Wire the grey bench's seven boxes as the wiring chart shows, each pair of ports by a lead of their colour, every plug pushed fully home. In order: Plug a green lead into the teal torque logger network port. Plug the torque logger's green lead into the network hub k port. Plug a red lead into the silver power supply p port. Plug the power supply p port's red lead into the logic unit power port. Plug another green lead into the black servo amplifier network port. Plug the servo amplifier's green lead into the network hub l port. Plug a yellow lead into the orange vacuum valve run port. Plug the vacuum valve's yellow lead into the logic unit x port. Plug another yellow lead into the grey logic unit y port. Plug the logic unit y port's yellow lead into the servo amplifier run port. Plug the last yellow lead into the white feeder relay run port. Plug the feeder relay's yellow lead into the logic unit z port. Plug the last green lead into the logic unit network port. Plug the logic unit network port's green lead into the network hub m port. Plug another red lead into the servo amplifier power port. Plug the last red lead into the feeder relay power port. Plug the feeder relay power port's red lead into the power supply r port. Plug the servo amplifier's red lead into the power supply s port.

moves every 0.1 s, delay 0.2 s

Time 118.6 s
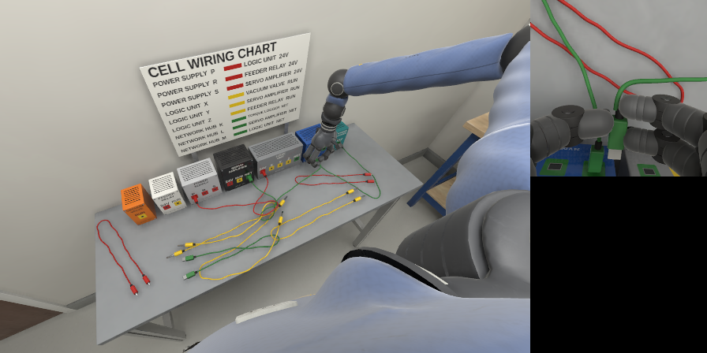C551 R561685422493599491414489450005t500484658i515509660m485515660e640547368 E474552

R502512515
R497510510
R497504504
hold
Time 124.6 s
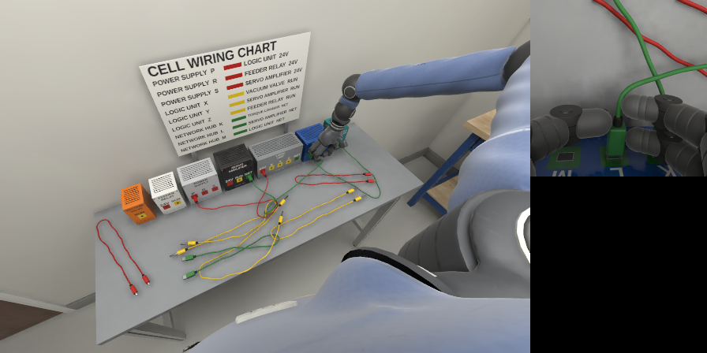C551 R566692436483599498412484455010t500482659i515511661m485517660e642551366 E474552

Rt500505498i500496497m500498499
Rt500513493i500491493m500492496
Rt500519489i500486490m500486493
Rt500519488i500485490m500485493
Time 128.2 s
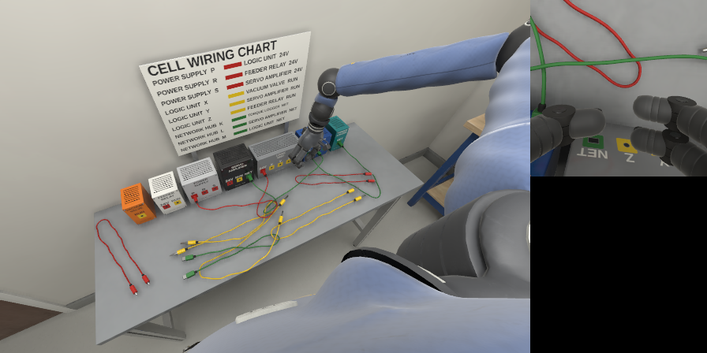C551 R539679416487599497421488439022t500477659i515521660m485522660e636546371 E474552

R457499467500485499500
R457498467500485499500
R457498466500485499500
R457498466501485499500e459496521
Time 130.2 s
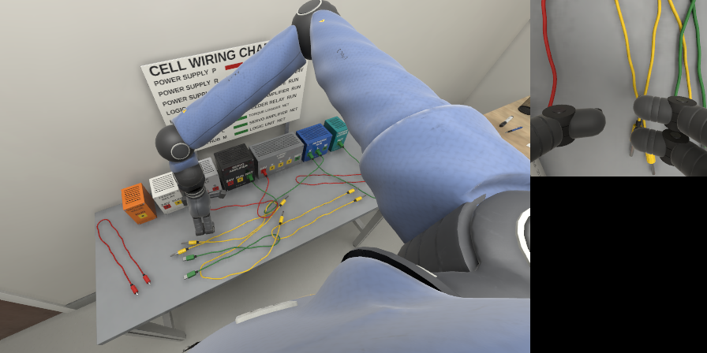C551 R446680346500600498518498402022t500477659i515522660m485522660e530548401 E474552

R472505478501496501500
R479504483501497501500
R489502490
hold
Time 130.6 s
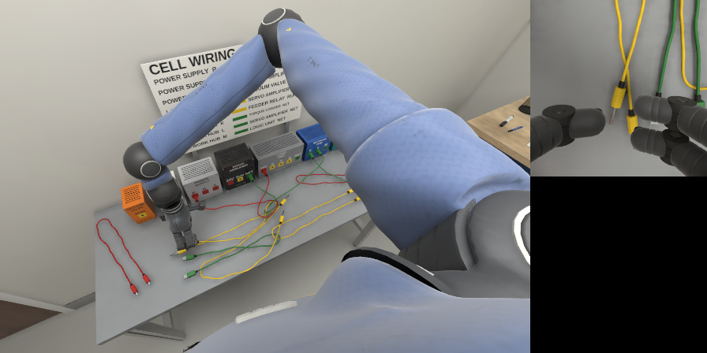C551 R432682336500600499525499403022t500477659i515522660m485522660e511551396 E474552

hold
hold
R502507500500503500500
R504515501499507500500
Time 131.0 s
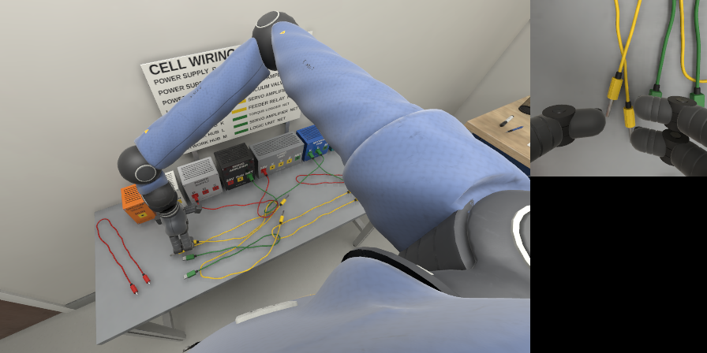C551 R430683335499600500526500403022t500477659i515522660m485522660e507552395 E474552

R506523503498509499500e510518502
R508526504498510499500
R506524502499508500500
R503518500499504501500
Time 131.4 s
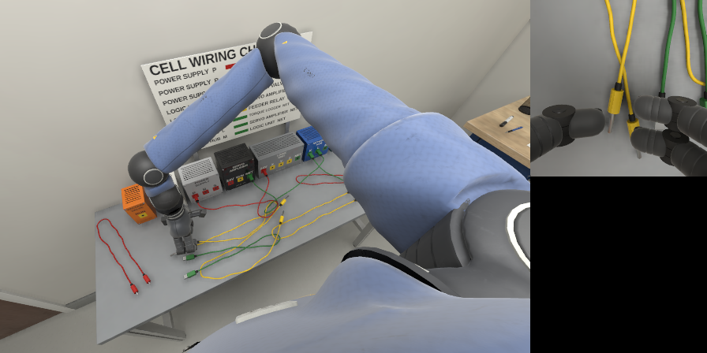C551 R433692336500600497516497401022t500477659i515522660m485522660e509558396 E474552

R500512499500502501500
R500509499
R500508498
R500505499
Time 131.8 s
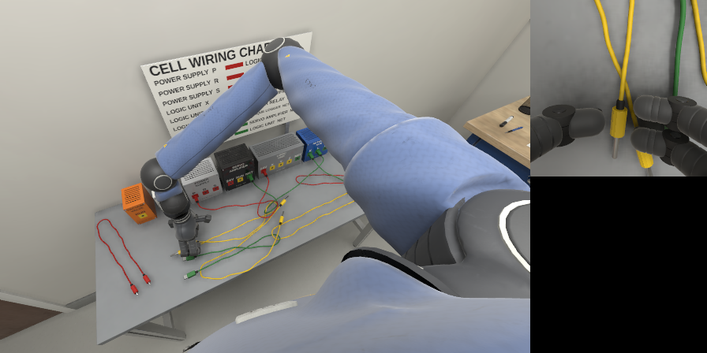C551 R434700336499600496509496401022t500477659i515522660m485522660e512565396 E474552

R500502499
hold
hold
hold
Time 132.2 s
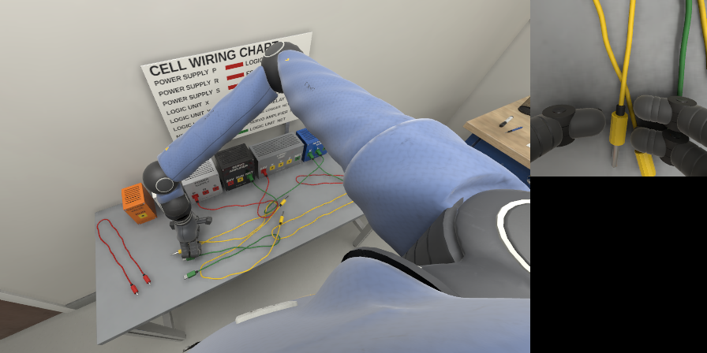C551 R434702336499600496509496400022t500477659i515522660m485522660e512567396 E474552

Rt500506500i500495500m500495500
hold
Ri500495500m500495500
Rt500503500i500495500m500495500
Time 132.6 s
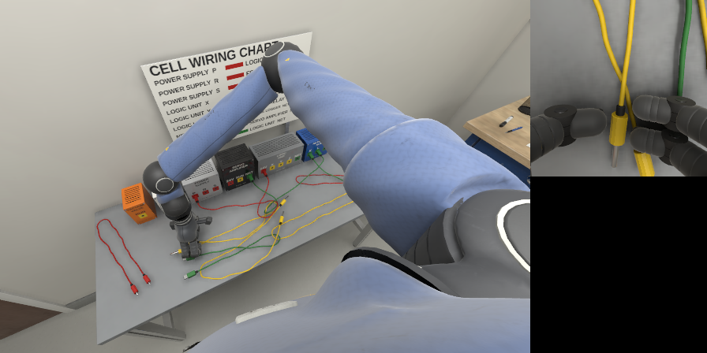C551 R434702337499600496509497400017t500480659i515519660m485520660e512567396 E474552

Rt500503500i500495500m500495500
Rt500503500i500495500m500495500
Rt500499500i500495500m500495500
Ri500495500m500500499
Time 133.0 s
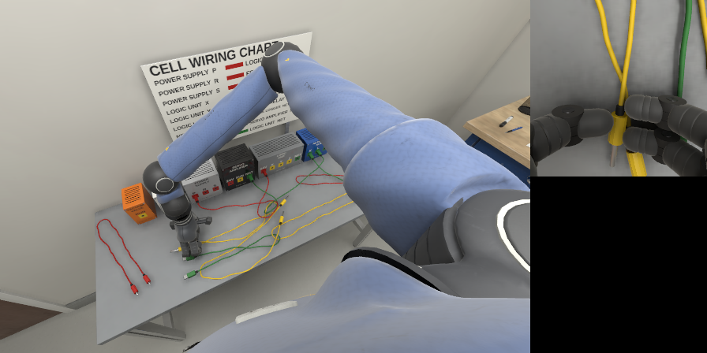C551 R434702337499600496509497401007t500484659i515513660m485514660e512567396 E474552

Rt500502498i500498498m500498498
Rt500508496i500496497m500495497
Rt500512494i500493495m500491496
Rt500513493i500491495m500489495
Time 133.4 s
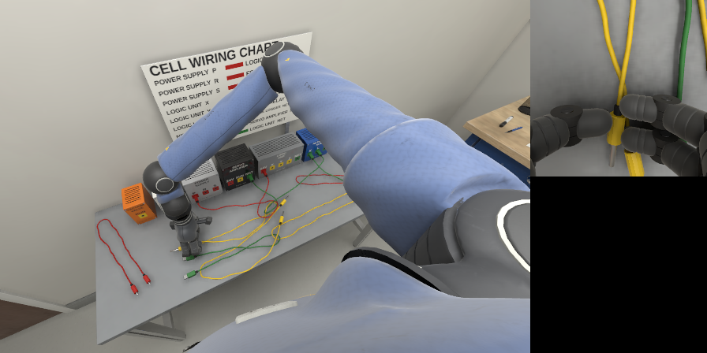C551 R434702337499600496509497401006t500483659i515510660m485513660e512567396 E474552

hold
Rt500513492
hold
hold
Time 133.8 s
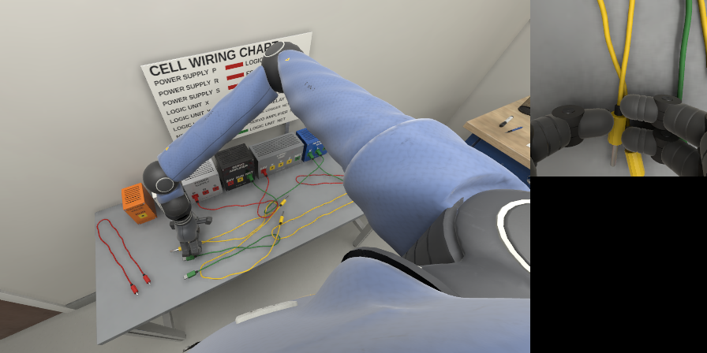C551 R434702337499600497509497400006t500484659i515511660m485514660e512567396 E474552

hold
hold
R499498499
R499494499
R500488499
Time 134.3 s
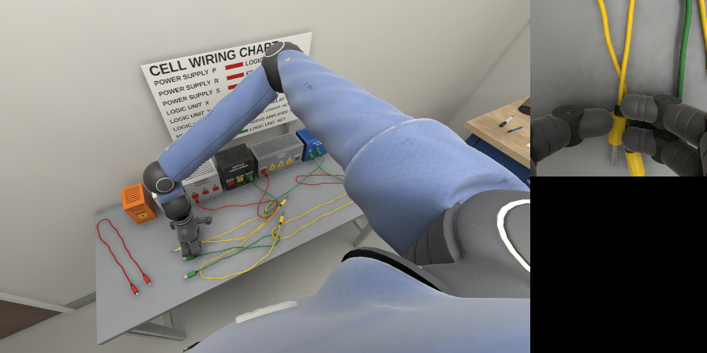C551 R434702337499600496509497400006t500484659i515511660m485514660e512567396 E474552

R500482499
R499479499500500499500e500484502
R499478499e500482502
R499483498
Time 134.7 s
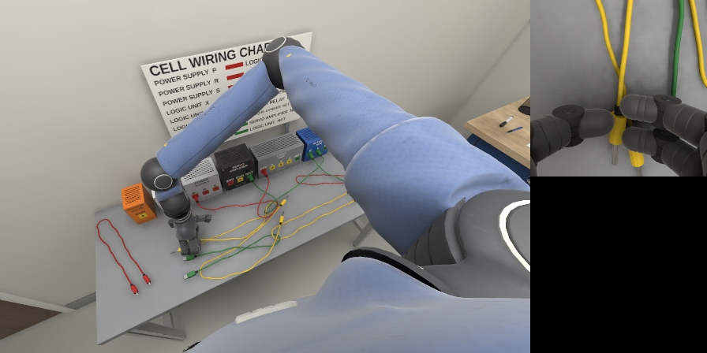C551 R434697337499600497509497401005t500484659i515510660m485514661e513564396 E474552

R500492498
hold
hold
hold
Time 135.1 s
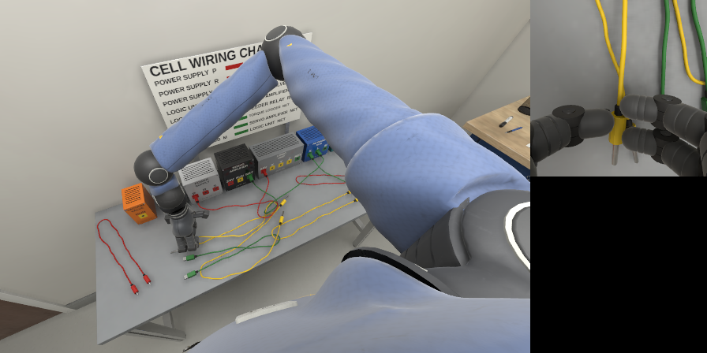C551 R434691336500600496509496401005t500484659i515510660m485514661e512559397 E474552

R492490499500504500500
R483482499500509501500
R473479500501517501500
R465480500502525501500
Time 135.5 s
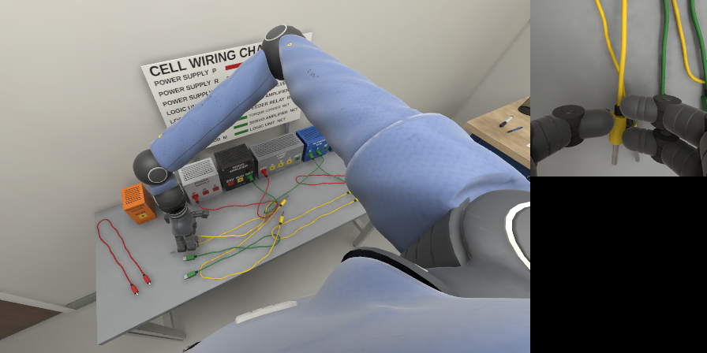C551 R433689336499600496507496400005t500484659i515510660m485514661e512558396 E474552

R461486499502533501500e476501492
R460494500502538501500e473506490
R458500500502540501500
R456503499502540501500e464507484
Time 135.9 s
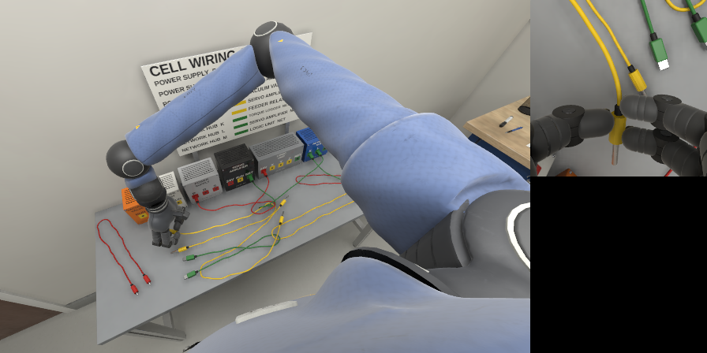C551 R419682337497600499470498405005t500484659i515510660m485514661e504557394 E474552

R456506499503538501500e457497480
R459510500503534501500e462502481
R469514504502522501500e476514486
R482517509501509500500e489517492
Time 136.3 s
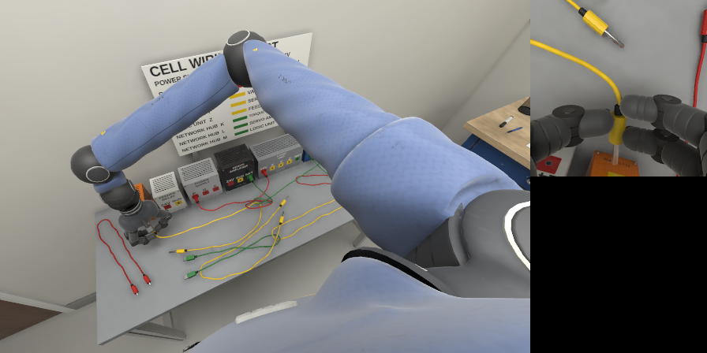C551 R400684338497600503421500439005t500484659i515510660m485514661e487559387 E474552

R491515511e497510497
R495511509501500501500e500507499
R497504504
hold
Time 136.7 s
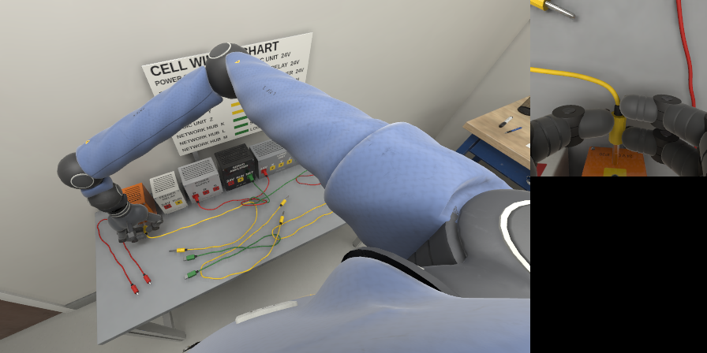C551 R391690342498600505410501456005t500484659i515510660m485514661e480563383 E474552

hold
hold
hold
hold
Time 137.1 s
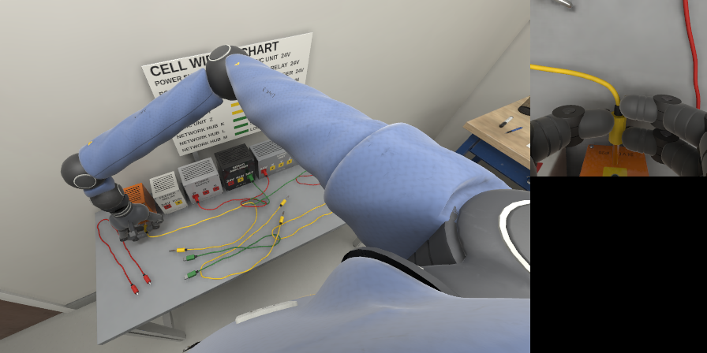C551 R390692343497600506410500456005t500484659i515510660m485514661e480564382 E474552

hold
R496498503
R494497506
R495497506
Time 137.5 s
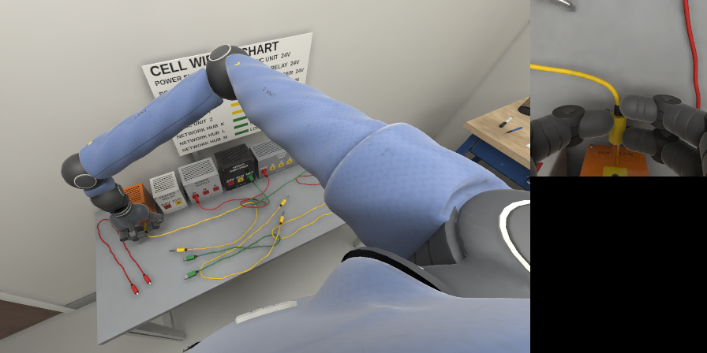C551 R390692343497600506410500456005t500484659i515510660m485514661e480564382 E474552

R497498504
R497499503
R497500502
R497500503
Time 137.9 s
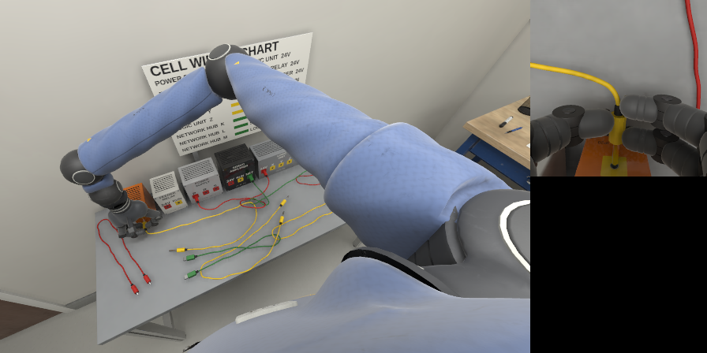C551 R388691346497600506410500456005t500484659i515510660m485514661e480564382 E474552

R497499504
R497498506
R496499506
R497499504
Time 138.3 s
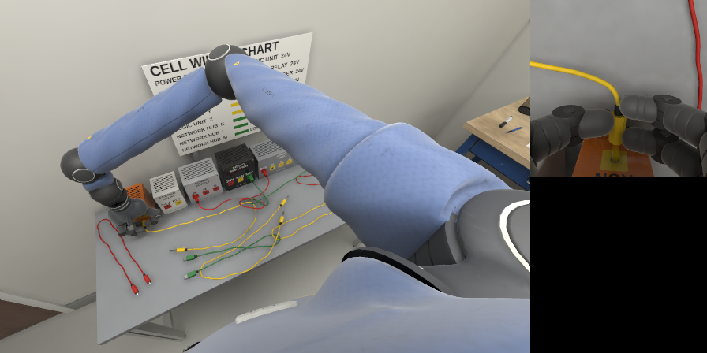C551 R387691348497600506410500456005t500484659i515510660m485514661e480564382 E474552

hold
hold
hold
hold
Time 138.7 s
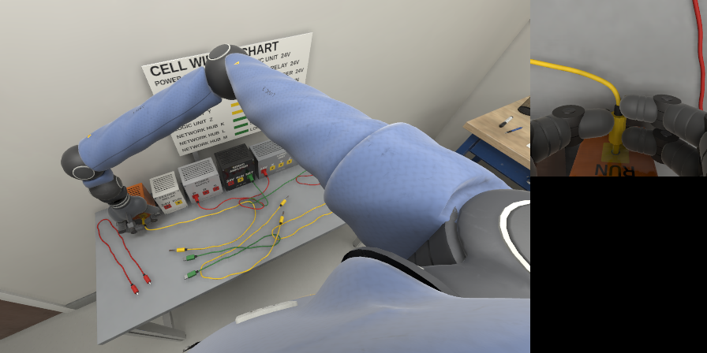C551 R386691350497600506410500456005t500484659i515510660m485514661e480564382 E474552

Rt500518489i500487492m500484491
Rt500520487i500485491m500482490
R498499502
R496499505i500485490
R495499507501500501500t500520486
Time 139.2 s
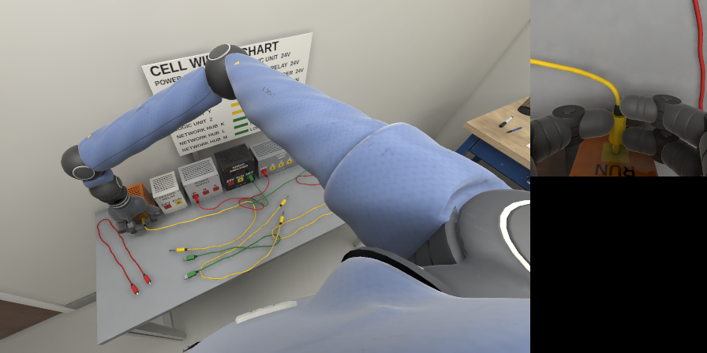C551 R386691350497600506410500456005t500485659i515510661m485514661e480564382 E474552

R495498509
R495498510
R494498509
R496498506
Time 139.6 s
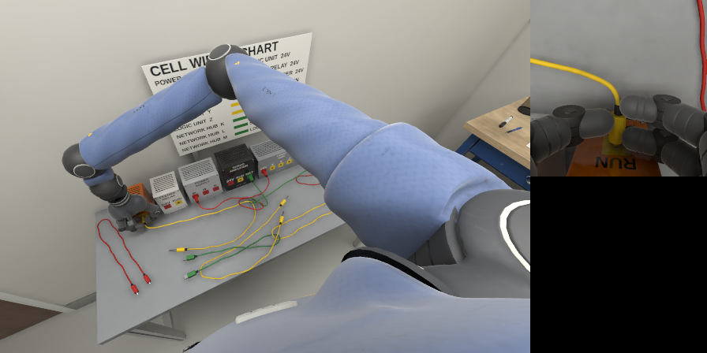C551 R385691353497600507410500456005t500485659i515510661m485514661e480564383 E474552

hold
hold
R498499502
R500499499t500516490i500488493m500486493
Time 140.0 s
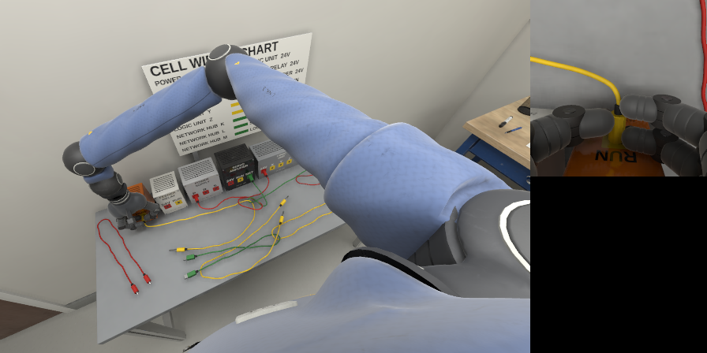C551 R384691354496600506410500456005t500485659i515510661m485514661e480564383 E474552

R500499498t500506497i500496498m500495498
Rt500499500i500501500m500501500
Rt500498500i500502500m500502500
Rt500496500i500504500m500504500
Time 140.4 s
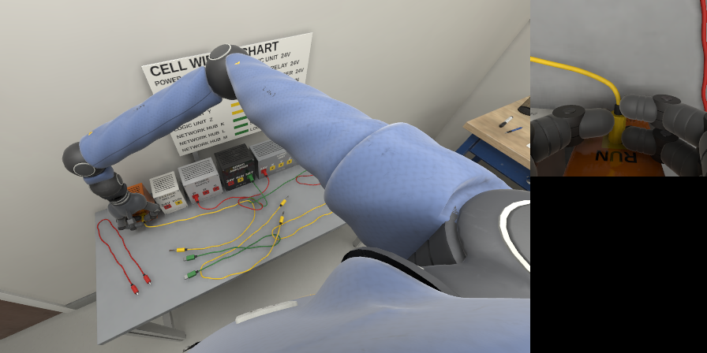C551 R384691354496600507410500456005t500484660i515510661m485514661e480564382 E474552

Rt500495500i500505500m500505500
Ri500507500m500505500
Rt500499499m500504499
Ri500503499
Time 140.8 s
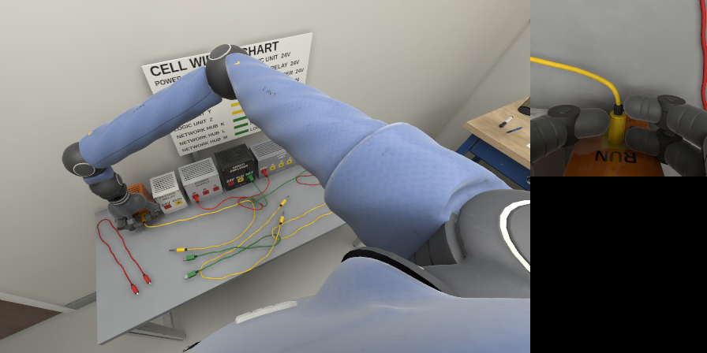C551 R384691354496600507410500456014t500480660i515514661m485518661e480564383 E474552

hold
R500498499t500501500
R500495498m500499500e497497499
R501492497e498493500
R503487495500499500500m500498500
